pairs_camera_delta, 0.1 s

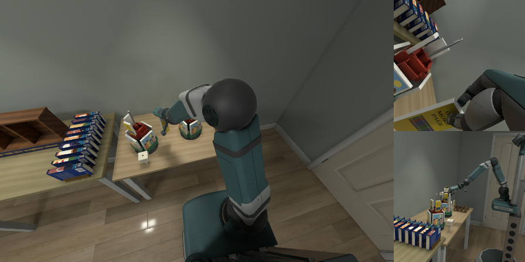R -201 -74 780, -2 22 97, -80 -59 12, 0, tips 15 36 124, 16 58 125, 6 45 64. Base. Head -9 50. Camera 874, 0 -64 -77

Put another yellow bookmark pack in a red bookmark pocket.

position x=-69 y=-3 z=-13 rotation rx=+0.0 ry=-3.6 rz=-3.5 grip=+1 thumb thumb_x=+2 thumb_y=+17 thumb_z=-6 index index_x=+2 index_y=-16 index_z=-6 middle middle_x=+0 middle_y=+0 middle_z=+0 | head pan=+0.1 tilt=+0.0
